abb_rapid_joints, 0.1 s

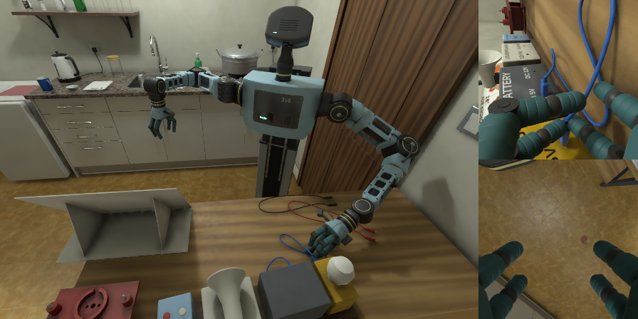R joints 95 126 -86 127 92 -98 14, 234 -501 171, 0 -1 -100, 98 -22 1, 64, tips 19 -40 131, 19 40 131, -19 40 131, -19 -39 131. L joints -3 68 -26 107 140 -13 -87, 508 243 51, 71 -61 -35, -26 24 -94, 11, tips 19 40 131, 19 13 111, -19 1 124, -19 16 130. Torso joints 729. Base. Camera 938 155 697, -74 -28 -61, -37 93 2
T_ROB_R: MoveAbsJ [94.9,125.8,-85.9,126.7,92.1,-98.1,13.7], vmax, fine, tool0;
T_ROB_R: g_MoveTo 63.7;
T_ROB_R: Set_thumb [18.6,-39.9,131.3];
T_ROB_R: Set_index [18.6,40.0,131.1];
T_ROB_R: Set_middle [-18.6,40.2,131.0];
T_ROB_R: Set_ring [-18.6,-39.4,131.5];
T_ROB_L: MoveAbsJ [-3.0,68.1,-26.4,107.1,140.0,-12.5,-86.8], vmax, fine, tool0;
T_ROB_L: g_MoveTo 10.6;
T_ROB_L: Set_thumb [18.6,40.0,131.5];
T_ROB_L: Set_index [18.6,13.2,110.9];
T_ROB_L: Set_middle [-18.6,1.0,123.9];
T_ROB_L: Set_ring [-18.6,16.4,130.5];
Set_torso [728.9];
Set_base [0.0,0.0,0.0];

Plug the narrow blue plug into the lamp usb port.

T_ROB_R: MoveAbsJ [94.9,125.5,-85.8,126.7,92.1,-98.1,14.0], vmax, fine, tool0;
T_ROB_R: g_MoveTo 63.8;
T_ROB_R: Set_thumb [18.6,-39.9,131.2];
T_ROB_R: Set_index [18.6,40.0,131.5];
T_ROB_R: Set_middle [-18.6,40.8,130.6];
T_ROB_R: Set_ring [-18.6,-39.7,131.5];
T_ROB_L: MoveAbsJ [-1.6,67.4,-26.9,105.5,139.6,-13.5,-86.7], vmax, fine, tool0;
T_ROB_L: g_MoveTo 10.2;
T_ROB_L: Set_index [18.6,13.7,110.8];
T_ROB_L: Set_middle [-18.6,8.3,119.8];
T_ROB_L: Set_ring [-18.6,2.5,124.8];
Set_base [0.1,0.2,0.0];
